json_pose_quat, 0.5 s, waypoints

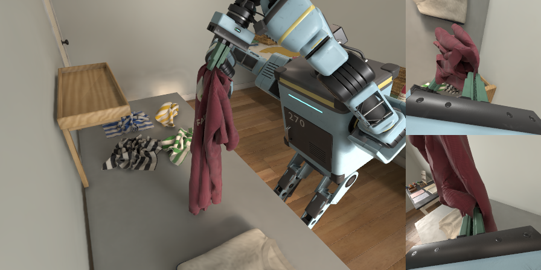R 524 -70 1229, 65 69 -32, 73 -68 0, 3. L 563 17 1401, 50 -5 -87, 86 -8 50, 3. Base. Camera 870 584 1611, -36 -75 -56, -90 44 0
{"right": {"position": [0.524, -0.070, 1.229], "rotation": [0.232, -0.746, -0.323, -0.534], "gripper": 0.003}, "left": {"position": [0.563, 0.017, 1.401], "rotation": [0.191, 0.714, 0.651, 0.173], "gripper": 0.003}, "base": [0.000, 0.000, 0.000]}

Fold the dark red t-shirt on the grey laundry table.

{"right": {"position": [0.524, -0.101, 1.262], "rotation": [0.259, -0.732, -0.367, -0.513], "gripper": 0.001}, "left": {"position": [0.562, 0.017, 1.401], "rotation": [0.190, 0.714, 0.651, 0.173], "gripper": 0.000}}
